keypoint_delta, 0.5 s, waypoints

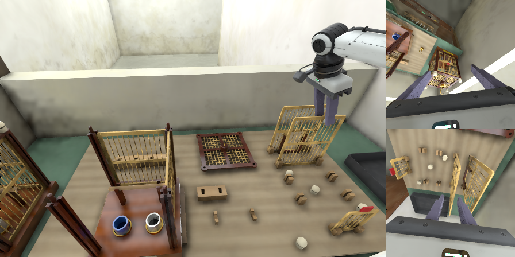R 442 336 509, 37 93 3, -8 0 100, 42. L -461 158 -2, -36 87 35, -70 0 -71, 128. Base. Head -25 37. Camera 588, 0 60 80, 100 0 0

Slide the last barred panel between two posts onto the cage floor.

R500526500500500500500500500 L500500500 B500500500
